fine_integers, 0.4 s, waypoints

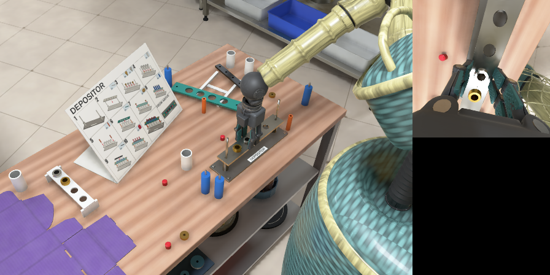R 571 -302 84, 0 0 -100, -100 4 0, 44. Base. Camera 20 527 1106, 46 -52 -72, -73 -68 2
57077,-30245,8401,21810,-22596,88,4446,0,0,0

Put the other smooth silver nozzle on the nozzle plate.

57265,-27408,15482,21154,-23235,204,4849,1,1,0
